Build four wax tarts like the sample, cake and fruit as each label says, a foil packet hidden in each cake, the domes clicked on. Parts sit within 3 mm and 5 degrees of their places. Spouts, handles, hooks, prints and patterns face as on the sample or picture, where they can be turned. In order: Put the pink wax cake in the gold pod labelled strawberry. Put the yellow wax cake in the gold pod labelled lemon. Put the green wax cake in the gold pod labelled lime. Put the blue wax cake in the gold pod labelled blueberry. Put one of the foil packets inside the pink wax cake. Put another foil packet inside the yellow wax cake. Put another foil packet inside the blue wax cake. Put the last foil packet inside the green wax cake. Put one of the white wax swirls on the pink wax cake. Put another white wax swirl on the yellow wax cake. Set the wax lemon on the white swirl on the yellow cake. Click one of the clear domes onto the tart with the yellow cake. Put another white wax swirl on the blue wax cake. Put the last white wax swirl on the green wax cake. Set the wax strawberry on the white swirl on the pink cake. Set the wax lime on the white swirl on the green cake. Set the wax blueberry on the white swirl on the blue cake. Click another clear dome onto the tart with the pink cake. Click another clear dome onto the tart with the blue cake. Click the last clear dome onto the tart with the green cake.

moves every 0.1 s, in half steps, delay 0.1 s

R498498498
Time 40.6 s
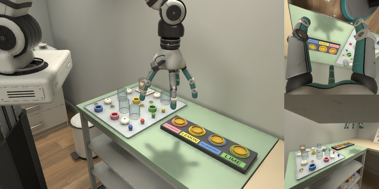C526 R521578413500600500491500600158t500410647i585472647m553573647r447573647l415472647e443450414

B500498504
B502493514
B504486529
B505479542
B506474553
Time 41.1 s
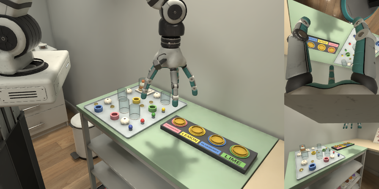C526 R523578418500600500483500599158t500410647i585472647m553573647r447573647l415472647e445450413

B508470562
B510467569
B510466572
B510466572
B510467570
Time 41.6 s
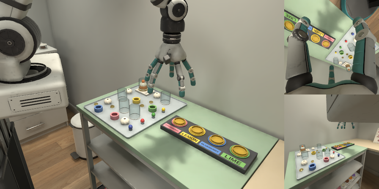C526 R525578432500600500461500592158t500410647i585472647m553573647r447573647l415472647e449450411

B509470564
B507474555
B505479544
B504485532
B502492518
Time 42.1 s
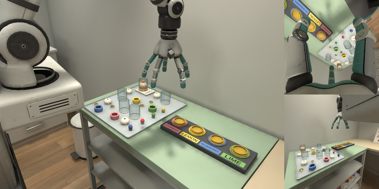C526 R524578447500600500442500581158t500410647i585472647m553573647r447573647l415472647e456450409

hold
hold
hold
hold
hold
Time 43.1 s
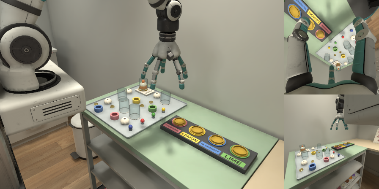C526 R524583448500600500441500581158t500410647i585472647m553573647r447573647l415472647e456455409

R500550498e506544502
R500542496e502542500
R498532496e496538498
R498518498e492532496
R498506498
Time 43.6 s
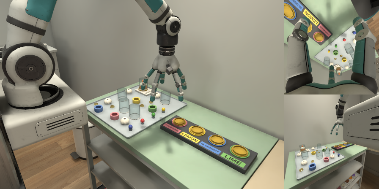C526 R524594448500600500441500581158t500410647i585472647m553573647r447573647l415472647e456466409

hold
hold
R500500498
hold
R498492498t500503500i497501500m498498500r502498500l503501500
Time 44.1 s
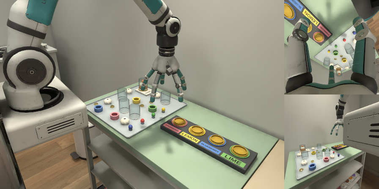C526 R524594448500600500441500581158t500410647i585472647m553573647r447573647l415472647e456466409

R494480500500504500500t500506500i494502500m496495500r504495500l506502500
R482478506500512500500t500509500i491503500m494492500r506492500l509503500
R464490514500522500500t500511500i490503500m494491500r506491500l510503500
R452502518500530500500t500509500i490503500m494491500r506491500l510503500
R450510520502534500500t500507500i490503500m494491500r506491500l510503500
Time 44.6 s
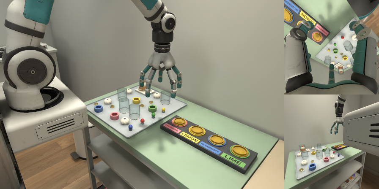C526 R517591451500600499454501589138t500423647i573476647m545562647r455562647l427476647e451464408

R450514522502534500500t500505500i490504500m494491500r506491500l510503500
R448516519500534500500t500505500i490504500m494491500r506491500l510504500
R450518520500534500500t500506500i490504500m493491500r507491500l510504500
R450520520500534500500t500507500i489503500m493491500r507491500l510504500
R450522520500534500500t500508500i489503500m493491500r507491500l511503500
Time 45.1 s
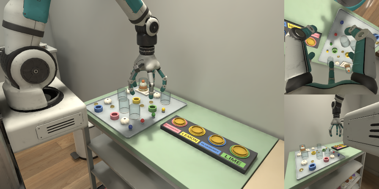C526 R503596457501600499486501599110t500432647i559481647m536549647r464549647l441481647e447463410

R448522519502534500500t500509500i489503500m493491500r507491500l511503500
R450522520502534500500t500509500i489504500m493491500r507491500l511503500
R450522520502534502500t500509500i489504500m493490500r507490500l511504500
R450524520500534502500t500509500i489504500m493490500r507490500l511504500
R450526518500534500500t500509500i488504500m493490500r507490500l512504500
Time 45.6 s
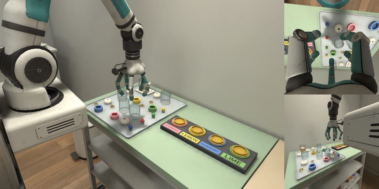C526 R489603463500600500518500598080t500445647i543486647m526536647r474536647l457486647e444464413

R450526520502534500500t500510500i488504500m493491500r507491500l512504500
R450526520502534500500t500511500i494502500m496495500r504495500l506502500
R450528520500534502500t500512499i495501499m497496499r503496499l505502499
R450532520500534502500t500512499
R452538518502532500500t500503499i494502498m497495498r503495498l506502498
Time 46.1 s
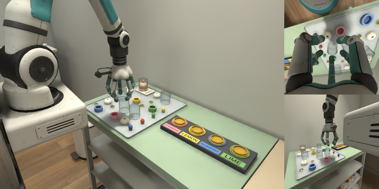C526 R476611469500600499549501587054t500462646i532489647m520527647r480527647l467490647e443465420

R454544516502530500500t500509497i484505494m491487494r509487494l516505494
R462544514500526500500t500501500i500500501m500500501r500500501l500500501
R478538508500514500500i499500500m500499500r501500500l501500500
R492526502502506502500t500509497i491503496m495493496r505493496l509503496
R498512498t500501501i505499501m503504501r497504501l495498501
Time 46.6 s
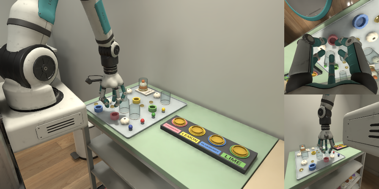C526 R467621473501600499564500577044t500466646i527491645m517523645r484523645l473491645e444469429

Ri506498502l494498502
hold
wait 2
R500498496
R500496496
R500496496
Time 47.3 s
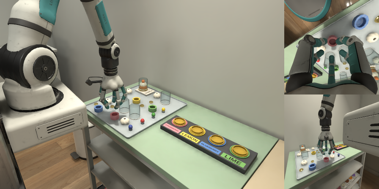C526 R467622473500600500564500576049t500467647i531490647m519526646r481526646l469490647e445470430

hold
hold
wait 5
R500514504
R502534510
R502554508
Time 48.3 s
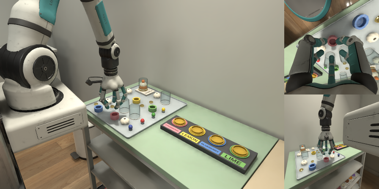C526 R467625473500600500564500577049t500467647i531490647m519526646r481526646l469490647e447472433

R502562502
R500554498
R500536498
R500518498
hold
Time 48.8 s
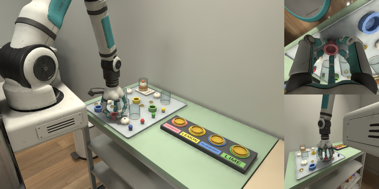C526 R468638474500600500564501576049t500467647i531490647m519526646r481526646l469490647e451480443

hold
hold
Rt500504500i497501500m498498500r501498500l503501500
Rt500505500i495502500m497497500r502497500l505501500
Rt500505500
Rt500505500i495502500m498497500r502497500l505501500
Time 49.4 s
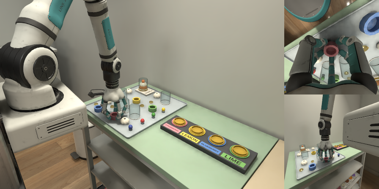C526 R468638474500600500564500576044t500471647i528491647m518524646r482525646l471491647e451480443

Rt500505500i495502500m498496500r503497500l505502500
Rt500501499i498501499m499499499r501499499l502501499
Rt500504498i493502497m496495498r504495498l507502497
Rt500505497i492502496m495493497r504493497l508503496
R500488498
R500470496m496494497r504494497
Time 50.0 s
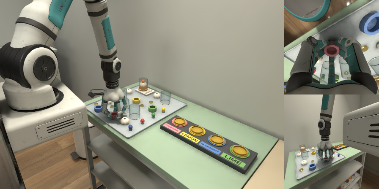C526 R468637474500600500564500576040t500473646i526492647m516523647r483523646l474491647e451480442

R508450494500498498500
R520432492
R540428488500496500500
R562438483500494500500
R582454479500492500500
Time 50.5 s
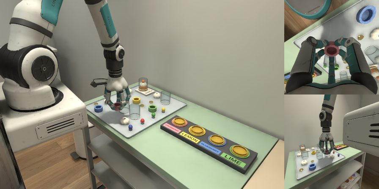C526 R477621472500600500562500579040t500473646i526492647m517523646r483523646l474491647e449471429

R592472477500492500500
R596488475500490500500
R596498473500490500500
R596504473498490498500
R598506475498490498500
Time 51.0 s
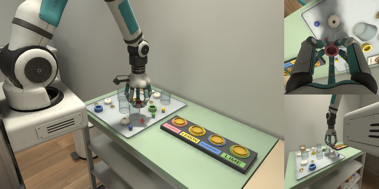C526 R503618466500600500554500584040t500473646i526492647m517523646r483523646l474491647e460473425

R598508475500490498500
R596508473500492498500
R594508473500492498500
R596510475500490500500
R590514475500490500500
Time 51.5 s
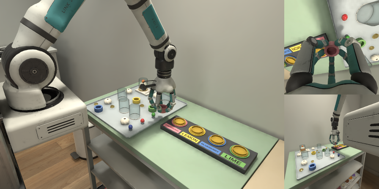C526 R530621459500600500547500589040t500473646i526492647m517523646r483523646l474491647e474481423

R580518477500492498500
R560520483500494498500
R534520490i493503496m495495497r503494497l508502496
R514516494
R504506498
